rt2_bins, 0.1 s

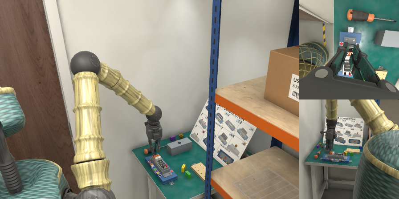R 636 -475 117, 10 2 -100, 14 -99 -1, 14. Camera -611 -378 1009, 90 -6 -43, -10 -99 -6

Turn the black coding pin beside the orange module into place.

0 126 129 128 128 131 94 222
